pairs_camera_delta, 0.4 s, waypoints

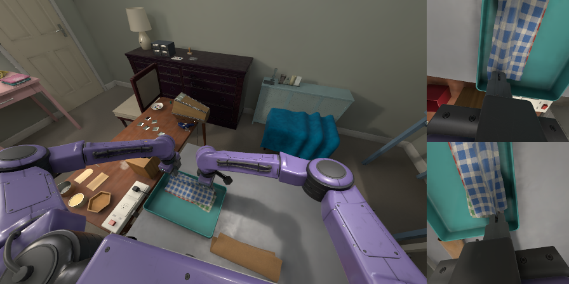R -19 196 652, 1 66 75, 35 -70 62, 3. L -191 154 702, 0 66 75, -35 70 -62, 2. Base. Camera 728, 0 -66 -75

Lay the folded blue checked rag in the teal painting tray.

R: position x=+6 y=+4 z=+30 rotation rx=+0.0 ry=+0.0 rz=+0.1 grip=+1 | L: position x=+7 y=+2 z=+29 rotation rx=+0.1 ry=+0.0 rz=-0.1 grip=+1 | base forward=+0 left=+0 turn_left=+0.0
